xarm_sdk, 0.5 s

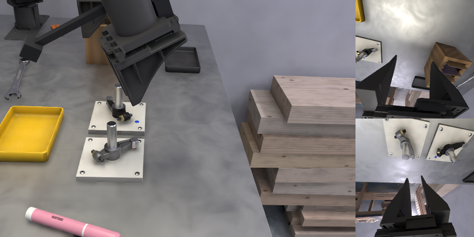R 366 -240 110, 35 13 -93, -36 93 0, 27. L 268 15 115, 4 -2 -100, -4 100 -2, 75. Camera 391 -710 376, 8 83 -54, 100 -5 7
right.set_servo_cartesian([365.7, -240.5, 110.0, -179.9, 22.0, -159.0])
right.set_gripper_position(311)
left.set_servo_cartesian([268.0, 14.8, 114.8, -179.0, 2.0, -177.6])
left.set_gripper_position(850)

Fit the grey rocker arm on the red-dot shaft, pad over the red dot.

finish()
